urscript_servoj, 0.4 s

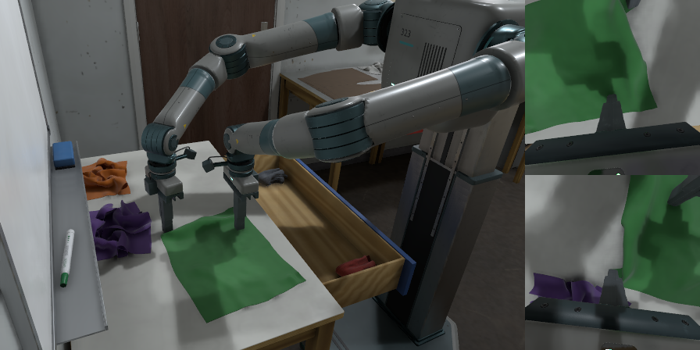R joints 77 21 -106 61 -90 66 -148, 725 -179 794, 0 1 -100, -17 98 1, 0. L joints 78 -3 -113 79 82 -66 86, 541 -115 795, 0 1 -100, 0 -100 -1, 0. Torso joints 778. Base. Camera 911 714 1469, -40 -77 -49, -90 44 5
servoj([1.3472, 0.3586, -1.8581, 1.0578, -1.5783, 1.1439, -2.5846]) # right
rq_move(255) # right
servoj([1.3691, -0.0503, -1.9708, 1.3860, 1.4296, -1.1604, 1.5028]) # left
rq_move(255) # left
set_torso([0.778])
set_base([0.000, 0.000, 0.0000])

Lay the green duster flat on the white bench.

servoj([1.3439, 0.3570, -1.8592, 1.0510, -1.5790, 1.1426, -2.5863]) # right
rq_move(254) # right
servoj([1.3617, -0.0512, -1.9751, 1.3975, 1.4139, -1.1556, 1.5215]) # left
set_base([0.000, 0.000, 0.0003])
